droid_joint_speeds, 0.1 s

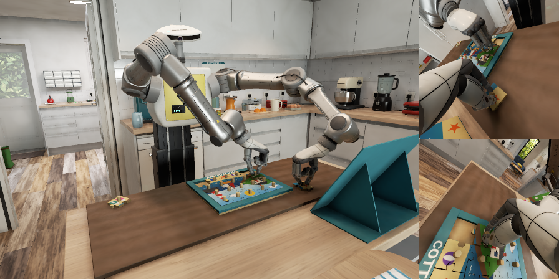R joints 105 26 -128 100 -13 -3 121, 525 115 52, 1 0 -100, 23 97 0, 0, tips 16 38 135, 17 61 136, 7 47 73, -10 45 65. L joints 85 42 -123 50 -15 75 51, 671 216 39, 0 0 -100, 56 83 0, 2, tips 16 -36 134, 17 -61 135, 6 -48 79, -11 -44 70. Torso joints 768. Base. Camera 1256 -472 412, -86 45 -24, 47 88 -3

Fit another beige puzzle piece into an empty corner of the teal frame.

[-0.02, 0.00, 0.00, 0.00, -0.01, -0.01, -0.01, 1.00, 0.010, 0.000, -0.002, 0.000, 0.010, 0.001, 0.000, 0.000, 0.000, -0.010, -0.001, -0.010, 0.05, 0.03, 0.01, 0.04, -0.01, 0.01, 0.03, 1.00, 0.006, -0.012, 0.001, 0.004, 0.013, 0.005, 0.000, -0.002, -0.013, 0.000, 0.000, -0.015, 0.000, 0.000, 0.000, 0.00]
